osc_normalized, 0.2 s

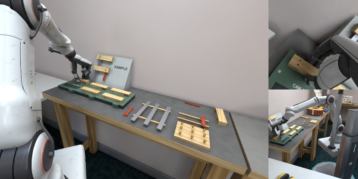R 198 669 47, 0 -2 -100, 72 69 -1, 28, tips 22 42 176, 34 90 178, 9 90 178, -14 61 80, -31 60 72. Base. Camera 216 -267 392, 35 84 -42, 93 -36 6

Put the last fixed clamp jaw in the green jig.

[-0.002, -0.001, -0.014, 0.015, 0.004, 0.000, 0.81, 0.000, 0.000, 0.000, 0.000, 0.000, 0.000, 0.000, 0.000, 0.000, 0.000, 0.000, 0.000, 0.000, 0.000, 0.000, 0.000, 0.000, 0.000]
